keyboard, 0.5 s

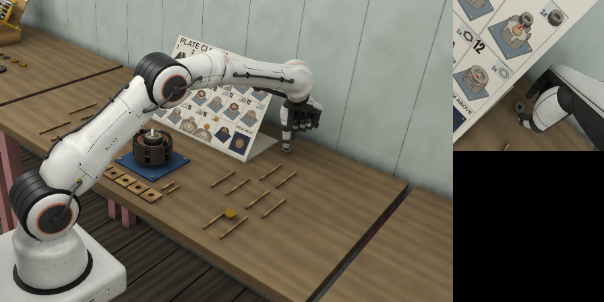R 256 751 1358, 0 100 0, 39 0 92, 26, tips 21 33 177, 22 100 178, 9 62 105, -14 57 93, -30 56 85. Base. Camera 802, 4 51 86, 100 -7 0

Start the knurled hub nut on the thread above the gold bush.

> a2 f12 w2
